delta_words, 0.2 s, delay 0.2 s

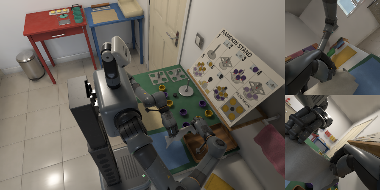R 294 970 573, -8 81 57, -31 -57 76, 0, tips 17 46 120, 24 58 125, 6 57 124, -13 52 121. L 149 976 517, 24 91 -35, -33 41 85, 0, tips 16 -46 120, 24 -57 125, 6 -57 124, -13 -52 121. Base. Camera 1148, -1 77 64, 100 1 0

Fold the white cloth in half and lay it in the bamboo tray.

R right 52 away 14 tipaway 4 cw 3 tipright 1t504520490i498482492m500493497r500500500 L right 51 away 17 tipnear 5 tipright 3t505479489i498518492m500506497r500499500 B500500500
